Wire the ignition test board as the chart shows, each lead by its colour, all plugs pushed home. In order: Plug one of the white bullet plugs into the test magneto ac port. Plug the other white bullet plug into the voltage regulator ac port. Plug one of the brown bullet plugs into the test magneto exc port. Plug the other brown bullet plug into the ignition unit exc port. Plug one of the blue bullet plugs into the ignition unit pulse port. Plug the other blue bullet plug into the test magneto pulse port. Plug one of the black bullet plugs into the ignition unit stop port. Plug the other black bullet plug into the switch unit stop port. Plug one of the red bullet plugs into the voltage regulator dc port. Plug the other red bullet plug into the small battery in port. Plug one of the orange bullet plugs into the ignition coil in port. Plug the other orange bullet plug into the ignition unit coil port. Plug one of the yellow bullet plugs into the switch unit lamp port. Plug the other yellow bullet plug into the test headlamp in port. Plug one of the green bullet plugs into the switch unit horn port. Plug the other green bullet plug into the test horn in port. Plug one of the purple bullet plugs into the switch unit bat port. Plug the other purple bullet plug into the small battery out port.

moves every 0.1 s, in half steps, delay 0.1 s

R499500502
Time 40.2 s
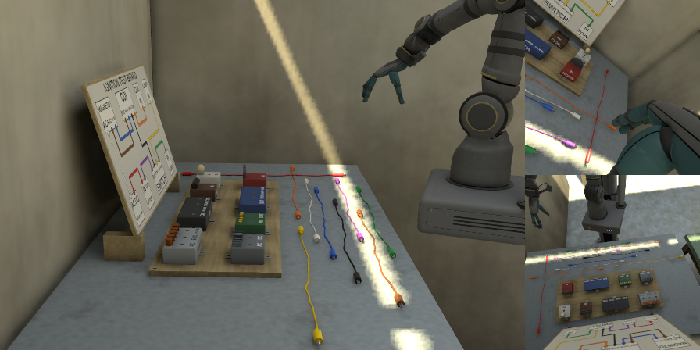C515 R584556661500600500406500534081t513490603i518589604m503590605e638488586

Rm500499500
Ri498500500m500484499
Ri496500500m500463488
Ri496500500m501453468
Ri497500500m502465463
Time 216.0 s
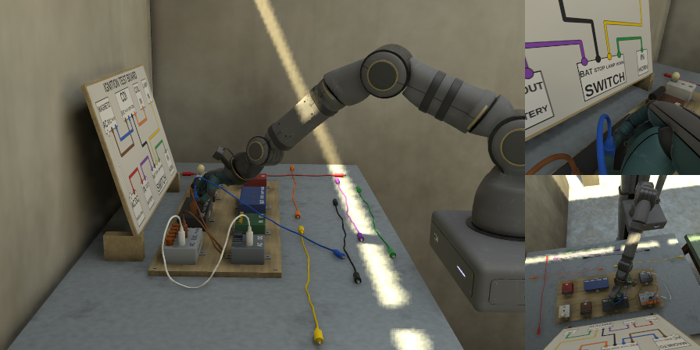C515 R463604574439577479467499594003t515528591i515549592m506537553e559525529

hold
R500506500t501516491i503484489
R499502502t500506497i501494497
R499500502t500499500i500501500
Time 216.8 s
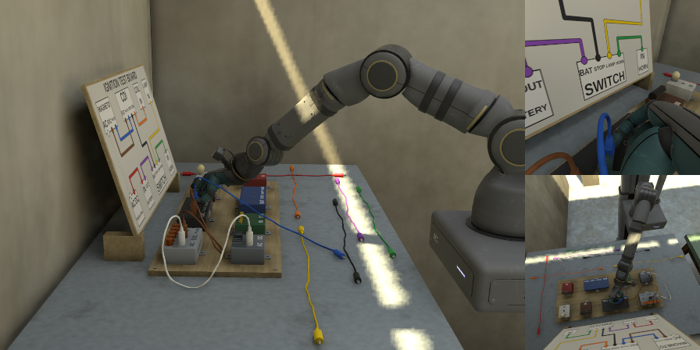C515 R463604574440577479467499594005t515526591i515550592m506537553e559525529

R497482501519476462500
R497480501520476461500t499500500i499503500m500499504
R497478501520476458500t500501500m500499506
R499480502520476458500m500499506
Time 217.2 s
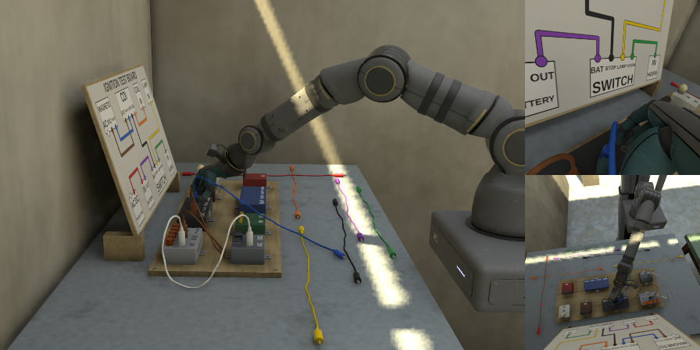C515 R463602574457588481456498590010t515523591i515554592m506537554e557526526

R497480501519476460500m500500505
R499486502514482471500
Rm500501502
R500496500
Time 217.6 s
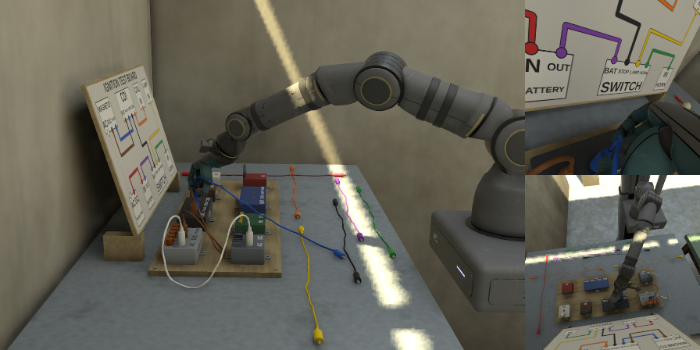C515 R463600574478597486445500584009t515524590i514555592m506536561e555529524

Rm500500501
hold
hold
Rt500505500i501495500
hold
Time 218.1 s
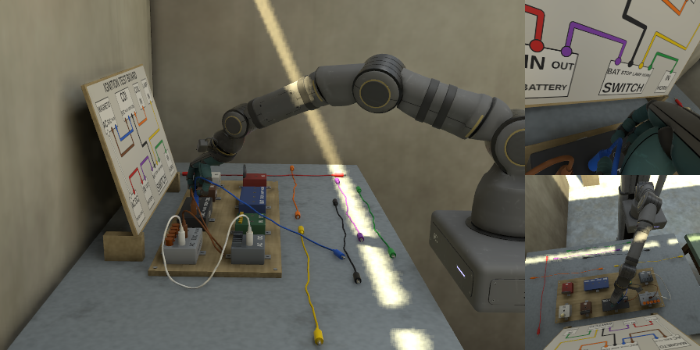C515 R464599574482597487444501583010t515524590i514555592m506536562e555530524

R498500499i501495500
Ri500495500
Ri500495500
Rt500501500i501495500
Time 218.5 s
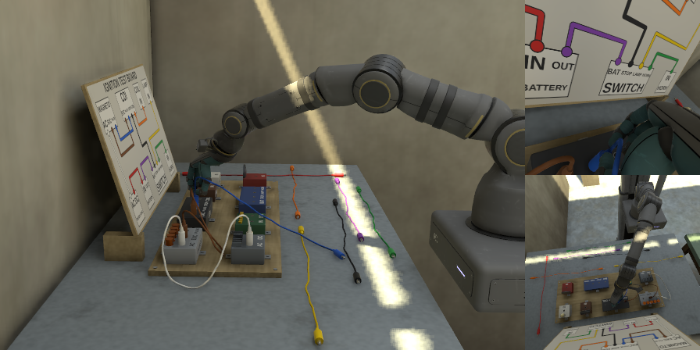C515 R463599574481597487444501583002t515529591i515549592m506536562e555530524

R503500499t500503500i501495500
Rt500504500
R503504499t500504498i500495497
R501506498t502514492i503486490m500500498
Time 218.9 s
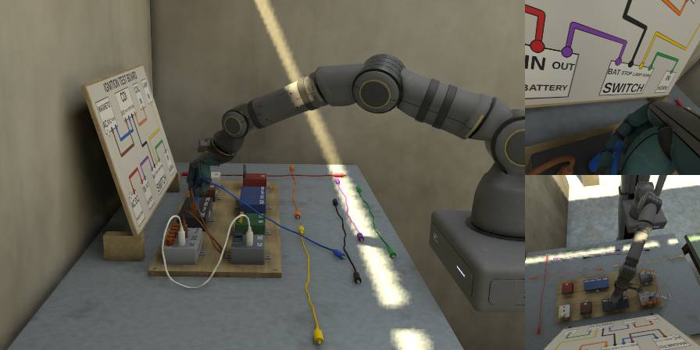C515 R463599574481597487444501583000t515530591i516545593m506536562e555530524

R500510500t503522484i505479482m500500497
R500512500t504524482i506478480
R500514500m500500497
R500516500
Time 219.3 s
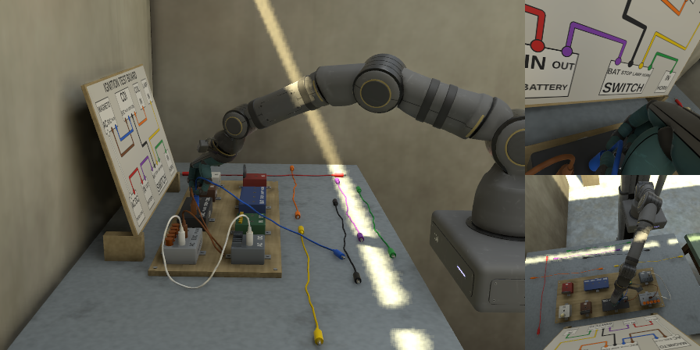C515 R464599574481597487444500583000t515530591i516545592m506537559e555530524

R498520499m500500497
R498522499
R498524499
R498520499t504524482m500500497
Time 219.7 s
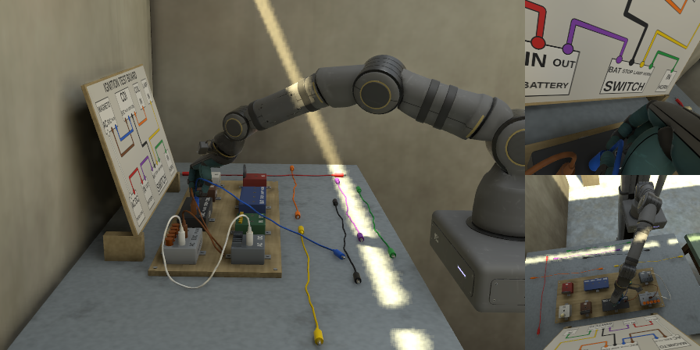C515 R463601574481597487444500583000t515530591i516545592m506537556e554531524

R501518498
hold
hold
Rm500501499
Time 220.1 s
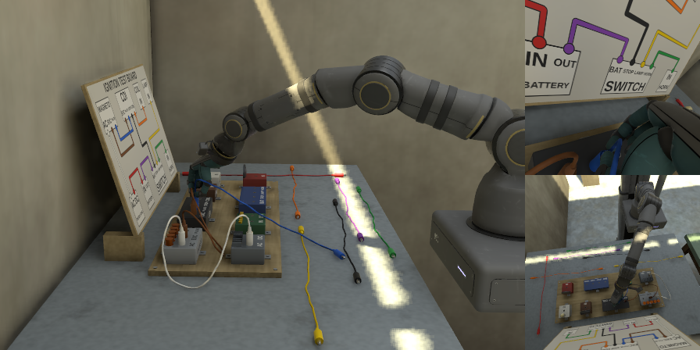C515 R463601574481597487443500583000t515530591i516545592m506537554e554531524

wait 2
R500514500t503522485i505480483
R500510500t501512493i502491492m500499504
R499504502500500500500t500498499i499506498m500500505
R501500503t499491501i498511499m500498507
R506492506t499489502i498512500m500500506
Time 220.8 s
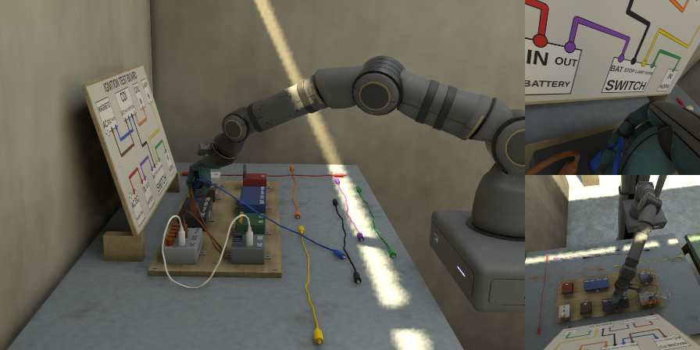C515 R463601574481597487444500583000t515530589i516548590m506537557e554531524

R515482510t500492501i499508501m500500502
R526468512t500498500i500502501m499501502
R537454512497502498500
R544434502491510492500
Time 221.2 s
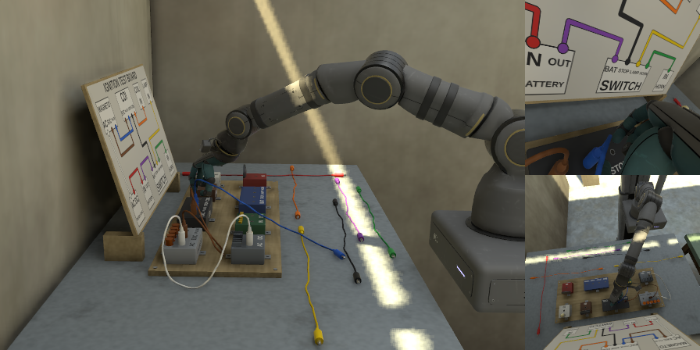C515 R465599575481597487444500583013t514521591i514557592m505537561e555528524

R549420491482518484500m500500501
R554424475476526478500
R562438466472532473500
R569456459472536470500
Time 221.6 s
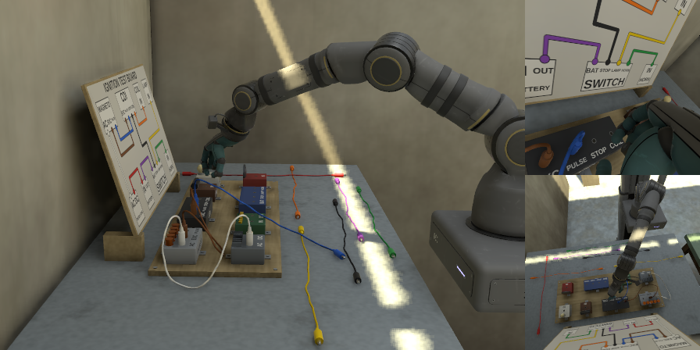C515 R473588574486597480451511587013t514522591i515557592m505537562e559520523

R576470456473538468500
R577480454475538468500
R579486453477538469500
R580492452478540467500
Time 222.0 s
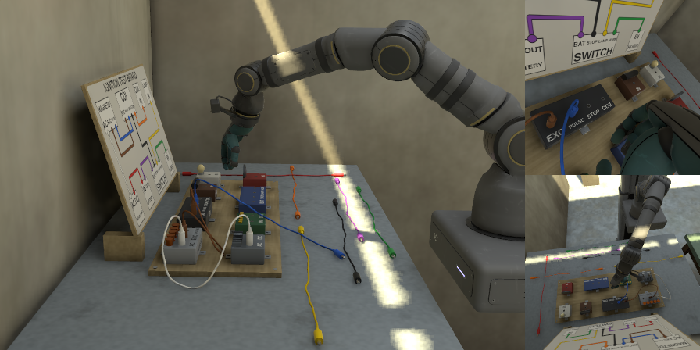C515 R483583568495595470469527591013t514522591i515557592m505537562e562515519

R580494452480540468500
R580498452481542467500
R580500452484542466500
R582500453486542465500
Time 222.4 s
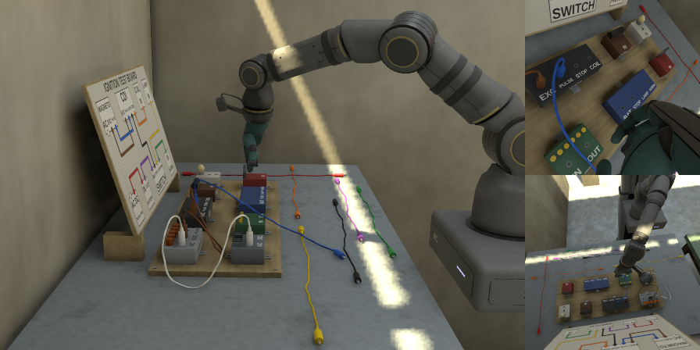C515 R497582559503591459497541591013t514522591i515557592m505537563e564511516

R582500450486542465500
R582502450489542465500
R582502450489542465500
R580504452492542464500
